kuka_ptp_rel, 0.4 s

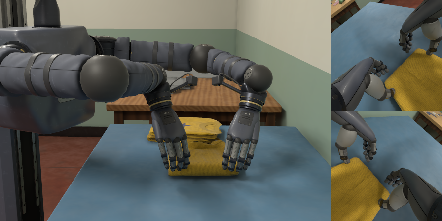R joints 92 7 -98 111 69 -100 153, 426 43 50, -1 26 -97, 70 -69 -20, 49, tips 15 15 124, 21 79 125, 4 79 126, -13 80 122, -28 82 109. L joints 86 31 -90 76 111 -73 -37, 550 99 50, -22 17 -96, -13 97 20, 50, tips 15 -15 124, 21 -79 126, 4 -79 125, -13 -80 122, -28 -82 109. Torso joints 550. Base. Camera 875 -950 438, -43 87 -23, 90 44 0

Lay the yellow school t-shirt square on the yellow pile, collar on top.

R: PTP_REL {A1 -0.74, A2 -0.35, A3 -2.49, A4 -0.49, A5 -1.44, A6 2.02, A7 0.82}
R: GRIP(49.5)
L: PTP_REL {A1 -1.72, A2 -0.22, A3 -0.24, A4 -0.49, A5 -0.93, A6 1.26, A7 -0.79}
SET_torso({t1 -2.3})
